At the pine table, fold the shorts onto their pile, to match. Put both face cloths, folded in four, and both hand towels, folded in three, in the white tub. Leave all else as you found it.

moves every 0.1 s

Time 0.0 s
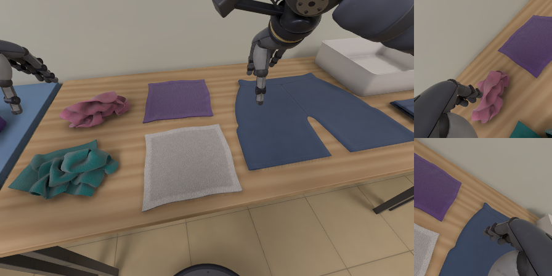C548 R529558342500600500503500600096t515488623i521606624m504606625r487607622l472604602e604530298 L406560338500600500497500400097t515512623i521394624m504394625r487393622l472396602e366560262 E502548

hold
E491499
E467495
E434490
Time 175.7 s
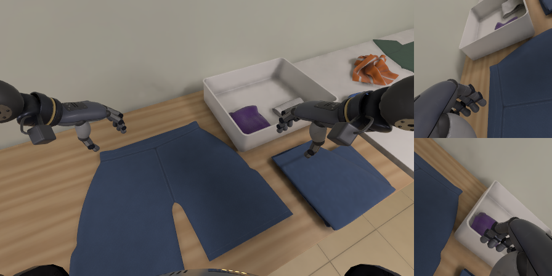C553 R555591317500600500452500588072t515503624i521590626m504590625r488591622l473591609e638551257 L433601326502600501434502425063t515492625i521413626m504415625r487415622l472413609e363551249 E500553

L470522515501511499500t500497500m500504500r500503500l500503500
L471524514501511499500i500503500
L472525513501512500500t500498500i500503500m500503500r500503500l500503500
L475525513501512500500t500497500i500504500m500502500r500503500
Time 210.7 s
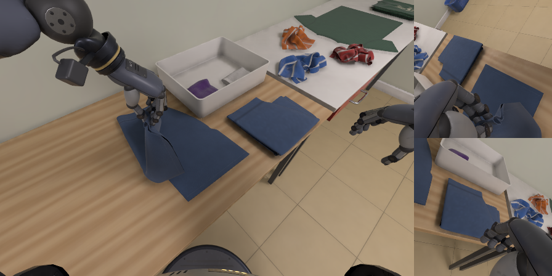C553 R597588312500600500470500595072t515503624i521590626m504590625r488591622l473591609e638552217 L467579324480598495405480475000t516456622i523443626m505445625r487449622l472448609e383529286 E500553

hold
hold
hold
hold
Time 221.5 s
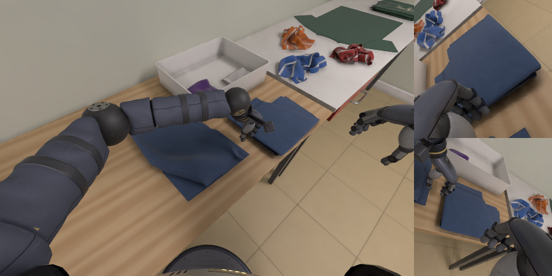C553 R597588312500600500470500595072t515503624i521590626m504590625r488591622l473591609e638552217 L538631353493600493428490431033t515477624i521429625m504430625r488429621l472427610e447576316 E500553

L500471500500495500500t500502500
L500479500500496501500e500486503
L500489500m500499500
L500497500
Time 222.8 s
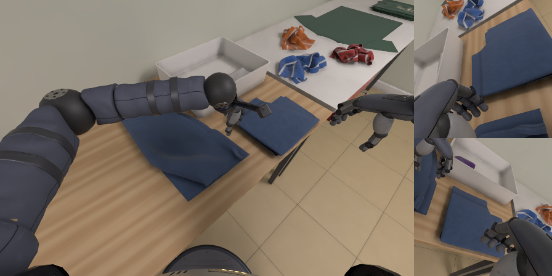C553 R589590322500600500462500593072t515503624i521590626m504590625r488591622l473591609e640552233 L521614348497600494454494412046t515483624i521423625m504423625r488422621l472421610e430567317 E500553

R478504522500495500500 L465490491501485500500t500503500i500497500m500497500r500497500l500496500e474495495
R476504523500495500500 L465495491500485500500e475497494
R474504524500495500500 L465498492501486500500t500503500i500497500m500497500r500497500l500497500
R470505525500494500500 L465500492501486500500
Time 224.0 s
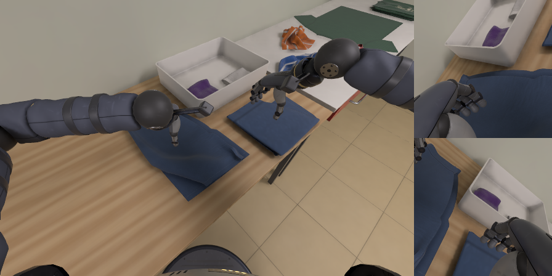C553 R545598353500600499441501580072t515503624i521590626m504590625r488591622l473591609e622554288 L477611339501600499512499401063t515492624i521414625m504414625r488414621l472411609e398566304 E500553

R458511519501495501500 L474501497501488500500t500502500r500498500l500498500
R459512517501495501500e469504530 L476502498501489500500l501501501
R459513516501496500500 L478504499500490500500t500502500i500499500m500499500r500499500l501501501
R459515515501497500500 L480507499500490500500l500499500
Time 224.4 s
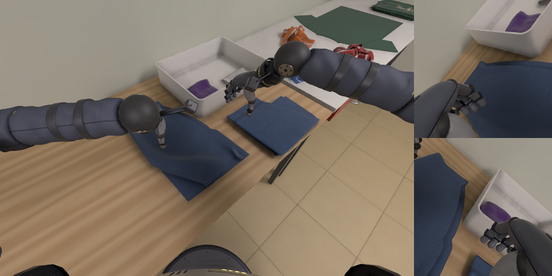C553 R525604362500600500434500575072t515503624i521590626m504590625r488591622l473591609e609557301 L465612338501600500531500405067t515494624i521412625m504412625r488411621l473411609e393567299 E500553

R459518513501497501500 L480509500500490501500i500498500m500498500r500499500
R459518512501497501500 L481511500501491501500
R459519511501497501500 L483513501501491501500t500501500r500498500l500498499e492503493
R458520510501497501500e464509516 L484515501501491500500e495504494
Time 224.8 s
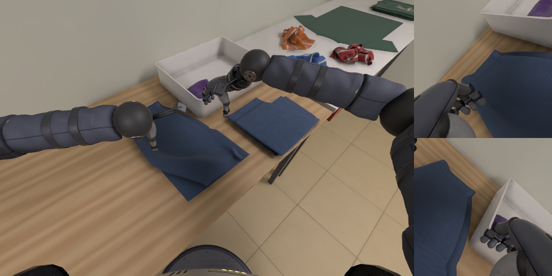C553 R507612368499600500431499572072t515503624i521590626m504590625r488591622l473591609e594562310 L457617338499600501544502410070t515495624i521411626m504410625r488410621l472409609e389569295 E500553

R459521509501497501500 L486515501500491500500r500499500e496504495
R467516507501497501500 L489512501500493500500
R478512504 L494508501500495501500
R490506502501499500500 L498504501
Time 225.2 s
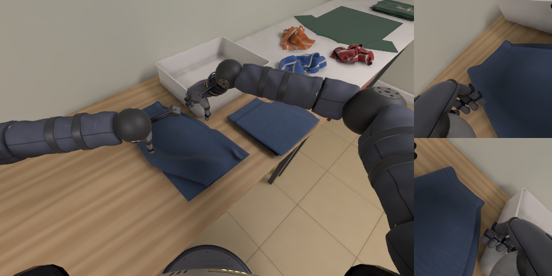C553 R493619371498600501428498569072t515503624i521590626m504590625r488591622l473591609e581565315 L452622338499600502553502415071t515496624i521410625m504410625r488409621l473411609e388571294 E500553

L500501500501499500500
hold
L500500500500500500500
hold
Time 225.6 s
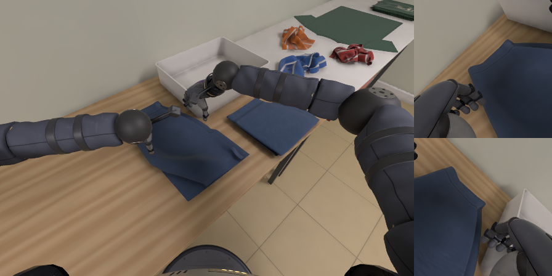C553 R492620371498600502428498569072t515503624i521590626m504590625r488591622l473591609e580566315 L451623339499600502554502416071t515496624i521410626m504410625r488409621l473411609e388571294 E500553

R500501500
R499506499 L500504500
R498513499500499500500 L499509499
R496520499 L497515499
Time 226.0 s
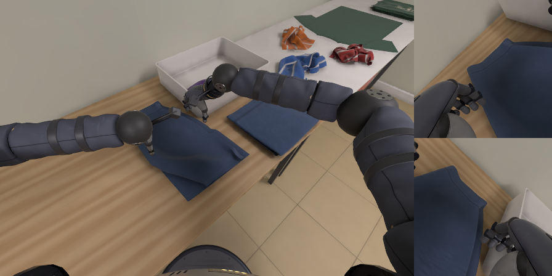C553 R491622371498600501428498569072t515503624i521590626m504590625r488591622l473591609e580567315 L451624339499600502554502416071t515496624i521410625m504410625r488409621l473411609e388572293 E500553

R496525499500499500500 L497520499
R497527499500498501500 L498523500
R499528499 L499524499
R500528499 L500524499
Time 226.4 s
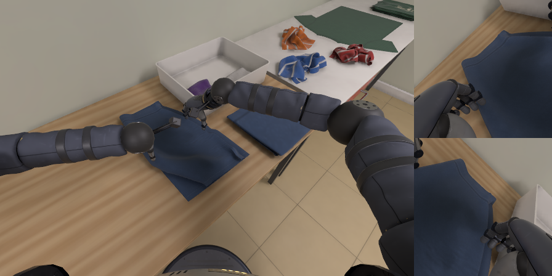C553 R490634370497600501426497567072t515503624i521590626m504590625r488591622l473591609e578574314 L450634338499600502554502416071t515496624i521410625m504410625r488409621l473411609e388576292 E500553

R500526500e495510498 L500525499e503508500
R499521500 L500521500
R500514500 L500514500
R501507500 L500507500
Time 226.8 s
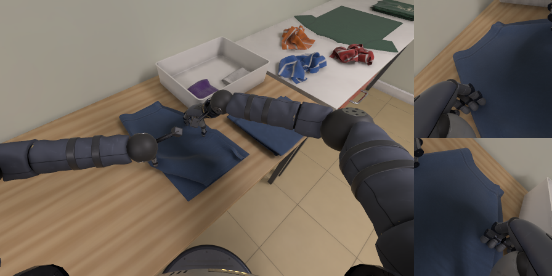C553 R490643370497600501426497567072t515503624i521590626m504590625r488591622l473591609e576578313 L450643338499600502554502416071t515496624i521410625m504410625r488409621l473411609e389579291 E500553

hold
hold
Lt501500500
R499500500
R500501500 L500501500
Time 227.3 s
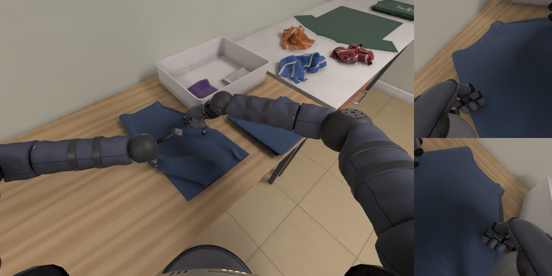C553 R490644370497600501426497567072t515503624i521590626m504590625r488591622l473591609e576578313 L450643338499600502554502416072t515496624i521410625m504410625r488409621l473411609e389580291 E500553

R500503500
R500504500 L500502500
R500505500
R500506500 L500502500
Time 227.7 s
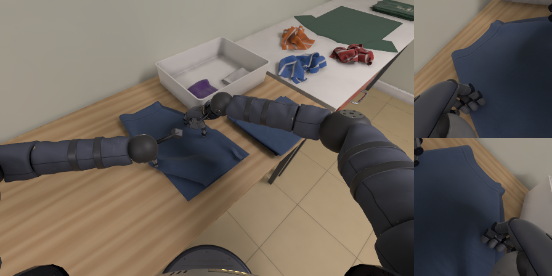C553 R490645371497600502426497567073t515503624i521590626m504590625r488591622l473591609e576579313 L450644339499600502554502416072t516497624i521410625m504410625r488409621l473411609e389580292 E500553

R500506499 Lt499500500
L500502500
R501506500m500501500
Rt501501500i500500499 L500502501
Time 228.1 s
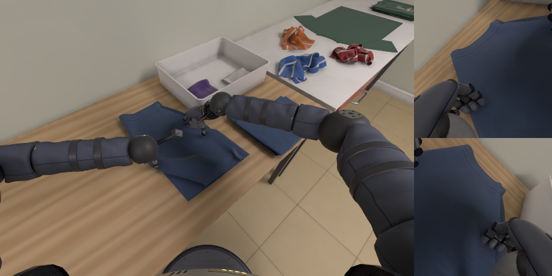C553 R490645371498600501426497567073t515503624i521590626m504590625r488591622l473591609e575579313 L450644338499600502554502416072t515497624i521410625m504410625r488409621l473411609e389580292 E500553

Rt501503500m500499500r500499500l499500500 L500502501t500498500i500501500m500501500r500502500l499498500
Rt501505500r500494500l500496501 L500502501t500496500r500506500l499502500
Rt501511501i500496501m500496500r500493500l500496500 L500502501t500492500i500504500m500502500r500506500
Rt501514501i500494501m500495500l500498500 L500502501t501489500i499506500m500504500r500505500l500503500
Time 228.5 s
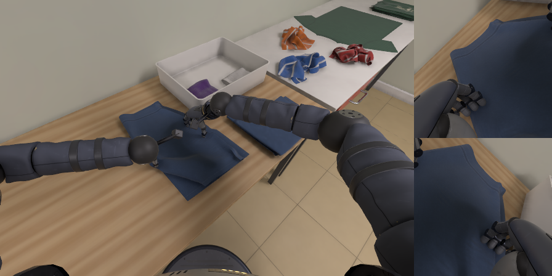C553 R490645371498600501426498567069t515504624i521588625m504588625r488585622l473584611e575579314 L450645339499600502554502416066t515493624i521413625m504411625r488415621l472413609e389580292 E500553

Rt501511500i500496500m500496500r500497500l499501499 L500503501r500503500l500503500
R500505500t501507500i500499500m500499500l499502498 Lt500495500m500504500r500504500l500504500
Rm500499500r500498500l499501498 Li500503500m500505500r500505500l500505500
Rt501504500i500499500m500498500r500497500l499499498 L500503500t499500500
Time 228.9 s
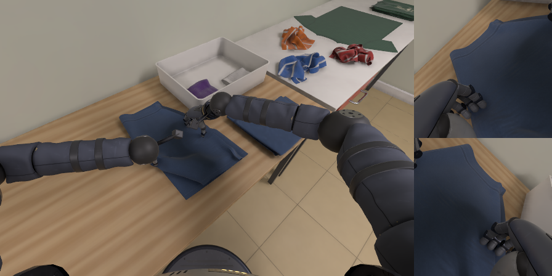C553 R490645371498600501426498567064t514508624i521586626m504586625r488583622l473583609e575579313 L450645339499600502554503416057t515487624i521417625m503414625r488420621l473419609e389581292 E500553

Rt501504500 Lr500503500l500502500
Rt501503500r500499500l500501500 Li501500500r500500501l500499500
Rt501501500i500501500m500499500r500503500l501501501 Lt500502500i500498500m501501500r500496500l500498500
Rt501500500m500501500r500505500l501505500 Lt500504500i500497500m501499500r500493500l500493500
Rr500505500l501502500 Lt500505500i500497500r500493500l501495500
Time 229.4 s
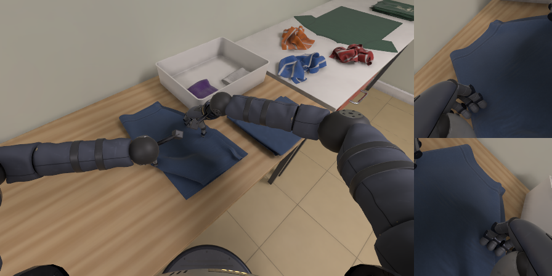C553 R490645371498600501426497567064t514507624i521586625m504585625r488583622l473584609e575579313 L450645339499600503554503416058t515489624i521417625m504415625r488419622l472418609e389581292 E500553

R501506500l500502500 L500502500i500497500m500499500
Rt501502500i500499500m500499500r500499500 Lt500502500i500499500m500501500r500500499l500499500
Rt501506500i500498500r500494500l499496500 Lt501501500m500502500r500501500l499500500
Rt501510500i500496500m500498500 L500503501t501498500m500501500r500504500l499504500
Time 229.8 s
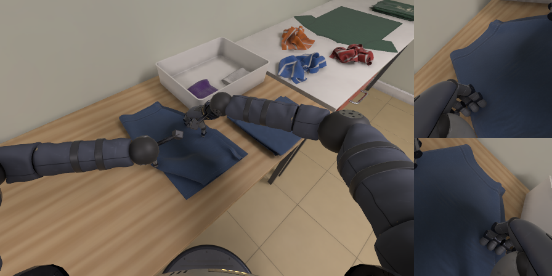C553 R490645371498600501426497567064t514507624i521585625m504586625r488584622l473586610e575579313 L450645339499600503554503416063t515492624i521415625m504414625r488415621l473413609e389581292 E500553

Lt501493500i500503500m500502500r500505500l500505500
Rm500498500l500499500 Lt501491500i500504500
R500505501t501513500i500495500m500496500r500498500l500498500 L500503501499500500500t501486499i500507500m500504500r500503500
Rt501514500i500494500m500496500 Lt501484498i500509499m500506500r500503500l500502500
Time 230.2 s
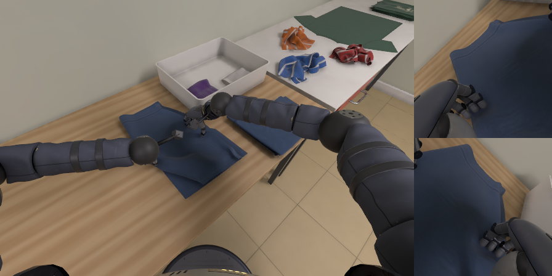C553 R490645371498600501426498567057t515512624i521582625m504584625r488580622l472582609e575579314 L450645339499600503554503416054t516484624i521417625m504415625r488420621l473418609e389581292 E500553

Rt501518498i500492499m500494499r500498500l500498500 Lt501485498i500510499m500507500r500504500l500503500
Ri500493499m500494499r500496500l500497500 L500503500t500492499i500508499m500507500r500505500l500506500
Ri500494500m500494500r500495500l500495500 Lt499498500m500506500r500506500l500506500
Rt501503500i500496500r500494500l500495500 Lt499501500i500504500m500505500r500506500l500506500
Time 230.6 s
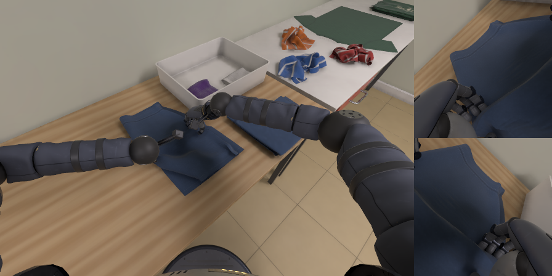C553 R489645371498600501426497567035t515527623i521575625m504578624r488576622l472578609e575579313 L450645339498600503554503416034t516472623i521425625m504422625r488425622l473424609e390581292 E500553

R501505500t500500501i500498500r500497500 L500504499t500502500i500502500r500503500l500503500
Rt500496501m500498500r500499500l500499500 Lt500505501r500499500l500499500
R501506500t500493501i500501500r500502500l500502500 L500503499t499507502i500499501r500497500l500497500
Rt500495501i500499500r500500499l501500500 Lt499504502i500500501m500501501r500499500l500499500
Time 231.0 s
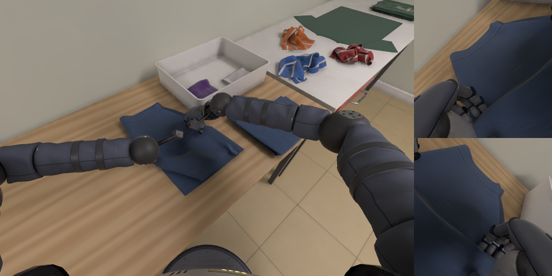C553 R489645371497600502426497567034t515526623i521573625m504576625r488573622l472575609e575579313 L450645339498600503554503416037t515477624i521426625m504423625r488427622l472425609e390581292 E500553

Rt500498501i500500501m500500501r500497500l500497500 L500504499t500502501i500501501m500504501
Rt500503500i500498500m500499500 Lt500496499i500501500m500501500r500504500l500504500
Rt501507499i500495499m500498499l500497500 Lt501491498i500505499m500503499r500504500l500504500
Rt501508499m500497499r500498500 Lt501490498r500504500
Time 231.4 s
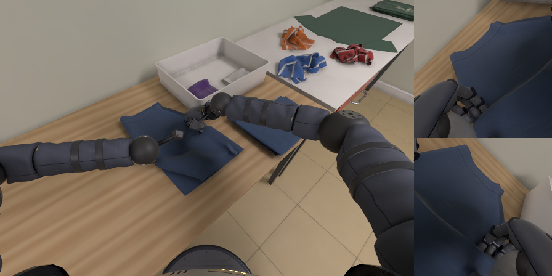C553 R489645371497600502426497567032t515527623i521572625m504575625r488570622l472572609e575579313 L450645339498600503554503416035t515475624i521427625m504424625r488429622l472428609e389581292 E500553

Rt501513497i500493498m500496499 Lt501488498i500507499m500504500
Rt501512497i500493499m500496500l500499500 Lt501489497i500507499m500504500l500501500
Rt501515495i500490498m500494499r500498500l500498500 Lt501485495i499510498m500506499r500501500l500502500
Rt501512496m500495499l500497500 Li499510498m500506499r500502500l500503500
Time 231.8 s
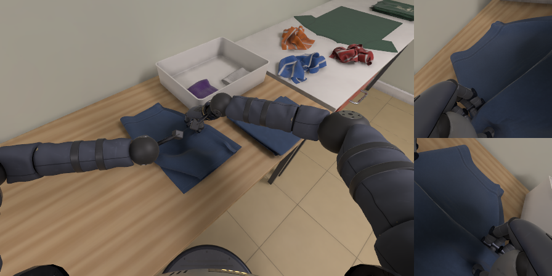C553 R489645371497600502426496567015t516539620i521567624m504571624r488569622l472571609e575579313 L450645339498600503554503416018t516462621i521432625m504428624r488432621l472429609e390581292 E500553

Rt501512496i499491498m500494499r500497500l500497500 Lt501490497i500509498
Ri499491498r500497500l500497500 L500503499i500508498m500504500r500502500l500502500
R502506500t501511496i499490497m500495499 Lt501489496i500510497m500505499r500502500l500502500
Ri500490498r500497500l500498500 L500504499m500505499r500502500l500502500
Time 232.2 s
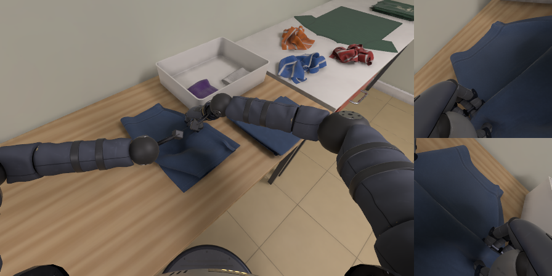C553 R489645371497600502426496567008t517543620i521564624m504567624r488566622l472567609e575579313 L450645339499600503554503416009t516457620i521435624m504433624r488435621l472433609e390581292 E500553

Rt500508497l500498500 Lt501491497i499510498r500502500l500502500
Rt500508497m500496500 Lm500503500
R503507500t500511495i500489497m500495499r500498500l500498500 Lt501488495i499512497m500504499r500502500l500502500
Rt501512495i499488497m500494499r500498500 Lt502487494i499513496m500505499r500502500
Rt501516493i499486496m500494498 Lt502484493i499515496m500505499l500502500
Rr500498499l500499500 Lt502483492
Rt501517492i500486495m501494498r500497499l500498500 Li500516495m501505498r500501500
Lt502482492m501506499r500502500l500501500
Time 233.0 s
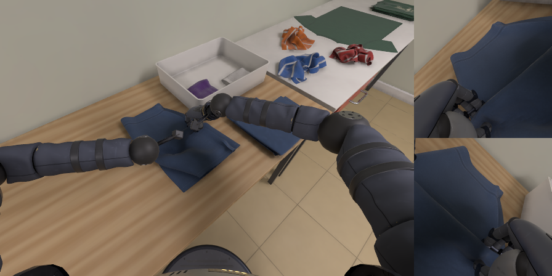C553 R489645371496600503426496567006t517544620i521563624m504565624r488562622l472563609e575579313 L450645339499600503554503416007t516456621i521436625m504435624r488439621l472437609e390581292 E500553

Ri500485495r500498500 Li499517495
Rm500494499 Li499517495l500501500
L500504500t502482491m500507497r500501500l500501500
Rt501517492r500498500 Lt502481491i499518494l500502500
Rm500494498l500499500 Lm500507498r500501500
Ri499485495 L500504499
hold
Lr500501500
Rm500494498
Rt501518492
Lm500507497
R503504500r500498499 L500500499
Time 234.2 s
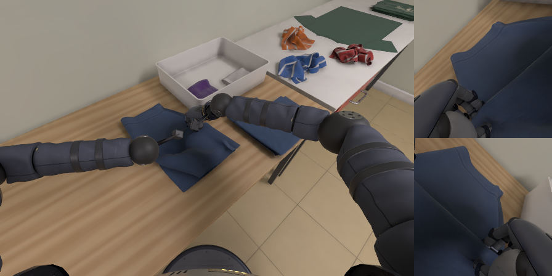C553 R489645371496600503426496567005t518544621i521564625m504564624r487561622l472562609e575579313 L450645339499600503554503416006t516456621i521436625m504436625r488441622l472439609e389581292 E500553

R503498500499500498500i500484495m500493498 L500495499
R503490500 L500487500
R502481500r500498500l500499500 L500479500
R502475499500501499500t501518491i499483495 L500475499i500518494r500501500
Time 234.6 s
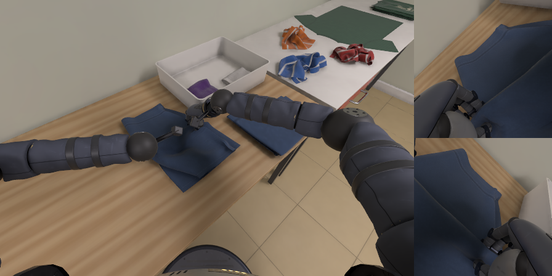C553 R490641370498600502425497567004t518544621i522563625m504563624r487560622l472561609e577577313 L450640338499600502554502416006t516456621i520436625m504437624r488441622l472439609e389579291 E500553

R502474499m501494498r500498500 L500474499t503480490
R502475500499500499500l500499500 L500475500499500500500
R501476500t501519491i499483494m500493498r500498500 L500475500l501501500e498485504
R501479500l500499500 L500479500e499487504
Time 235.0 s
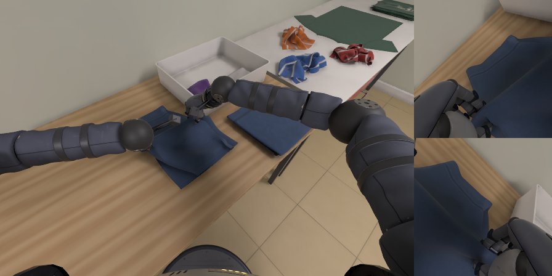C553 R491630370499600501426499567003t518544621i522562626m504562624r487559622l472560609e578571314 L451629338499600501554502416005t516456621i522436626m504437624r488441622l472439609e388574292 E500553

R501484500t501520490 L500484499
R500490500t501521490i498482493m500493497r500498499l501499500 L500491499m501507498
R500496500
L500500500
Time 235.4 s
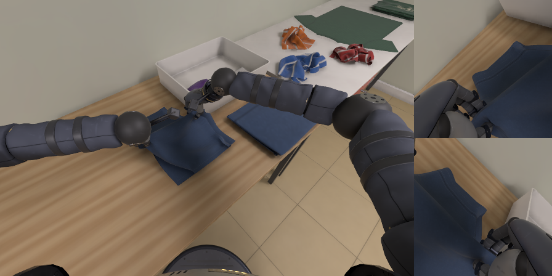C553 R491625370499600501426499567003t518544621i521562626m504562625r487558622l472559609e579569315 L451624338499600501554502416005t516457621i522437626m504437625r488441622l473440609e387572293 E500553

Rl500499500 Lt502479490r500501500
Li498518494
R501495500m501493497 L500494499m500507497
R500485500e501488502 L500486499r500502499l500501500
R500474500500500499500 L500475499i499519493m500508497
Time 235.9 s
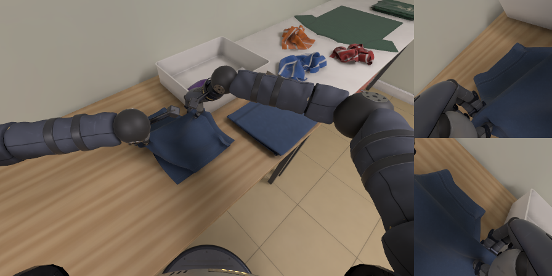C553 R491624370499600501426499567003t518544621i521562625m504562625r487558622l473558609e579567315 L451623338499600501554501416005t516456622i521436626m504437625r488441622l473440609e387571293 E500553

R500465500 L500466498
R500460499 L500462498499500500500r500501500
R501459499 L501461499t502478489e500480505
R501460500499501500500 L502461499499501499500e498470504
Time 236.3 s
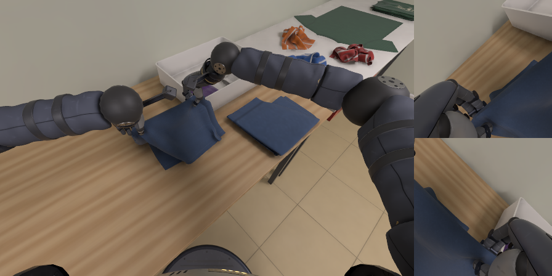C553 R491607370500600501426499567003t518544621i521562625m504562625r487558622l473558609e580559316 L451606338499600500554501416005t517457622i522437626m504437625r487442622l473441609e387564295 E500553

R501460499499503500500 L502460498500502499500e497462502
R503460496500504500500e500490501 L502460497500504500500e498460500
R506459493500505499500e506476498 L503460497500505501500e498461498
R510461490500506500500e510469496 L504461498500506500500e499460495
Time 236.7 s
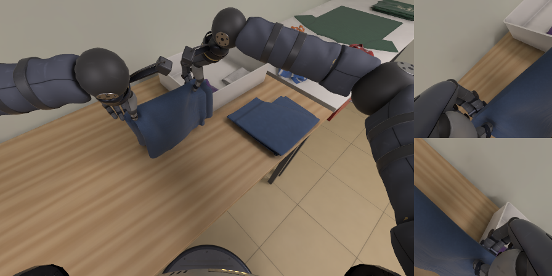C553 R492590368500600500429500571003t518544621i521562625m504562625r487558622l473558609e581551316 L452589337499600500549501413005t517456622i522436626m504437625r487442622l473441609e387547295 E500553

R513461488500507500500 L505462499499507500500e500468495
R515464487500507500500 L506463499499507500500
R516466487500508500500 L507466500500509500500
R517469487500511500500 L508469502500511500500
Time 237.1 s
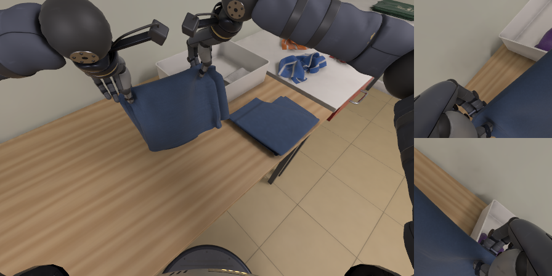C553 R498574363500600500438500578003t518544621i521562625m504562625r487558622l473558609e587541313 L454574337500600500539500408005t517456622i522436626m504437625r487442622l473441609e387537293 E500553

R519470487500513500500 L511471504500513500500
R521472486500514499500 L514472505500514500500
R524472486499515499500 L517473507500514500500
R527474485499515500500 L520474509500514500500
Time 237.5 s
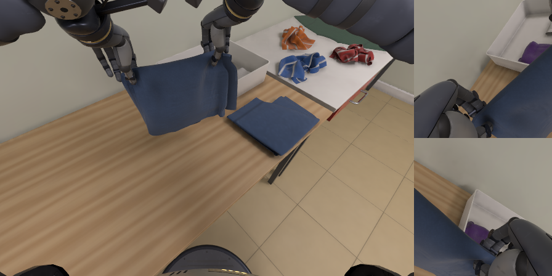C553 R507562357500600500455500589003t517544621i521562625m504562625r487558622l473558609e592534309 L460562339500600500520500402005t517456622i522436626m504437625r487442622l473441609e389533295 E500553

R529476484500514500500e518483485 L523476510500515500500e513488508
R531478483500514500500e519483484 L526478511500515500500e515489509
R533478483500515500500 L527479512501515500500e517491511
R530482485500513499500 L525483511501513500500e516493510
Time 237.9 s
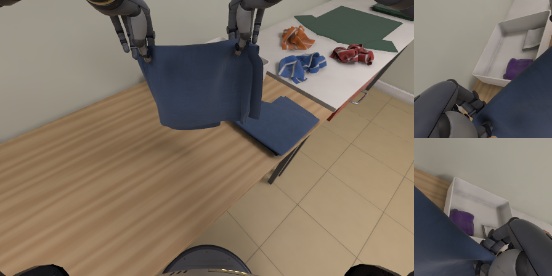C553 R519553351500600500473499596003t517544621i520562625m504562625r487558622l473558609e601527302 L469553343499600499500499400005t518456622i522436626m504438625r487443622l473441609e396528299 E500553

R523488489499509499500 L520488509500509499500
R514493493499505500500 L511493506500505499500
L504497503
R500499499500501499500
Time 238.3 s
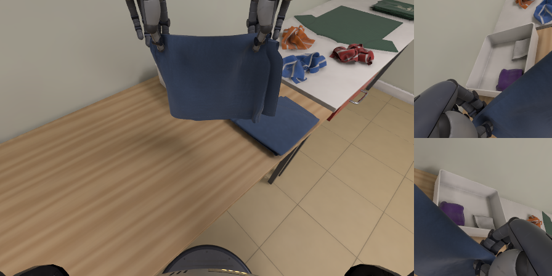C553 R527548347500600500485500599003t517544621i521562625m504562625r487558622l473558609e605525299 L477548347500600500488500401005t518456622i522436626m504438625r487443622l473441609e400527301 E500553

L499500499500500500500
hold
hold
hold
